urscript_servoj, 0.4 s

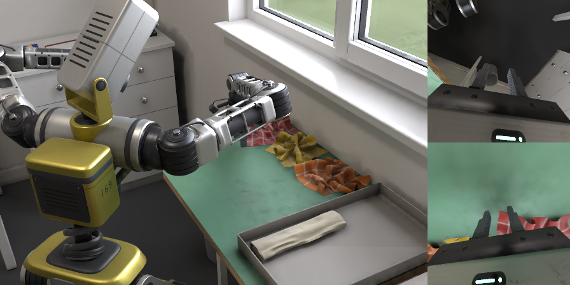R joints 98 35 -109 79 99 -77 86, 527 -207 31, 0 0 -100, 70 72 0, 36. L joints 125 53 -124 111 107 -79 20, 409 244 111, 0 0 -100, 51 86 0, 41. Torso joints 297. Base. Camera -849 -681 875, 80 33 -50, 36 -93 -5
servoj([1.7098, 0.6139, -1.9007, 1.3752, 1.7302, -1.3518, 1.4963]) # right
rq_move(171) # right
servoj([2.1743, 0.9293, -2.1559, 1.9459, 1.8689, -1.3737, 0.3521]) # left
rq_move(160) # left
set_torso([0.297])
set_base([0.000, 0.000, 0.0000])

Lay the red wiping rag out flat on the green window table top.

servoj([1.7226, 0.6129, -1.8892, 1.3710, 1.7411, -1.3723, 1.4919]) # right
rq_move(162) # right
set_base([0.000, 0.000, 0.0002])
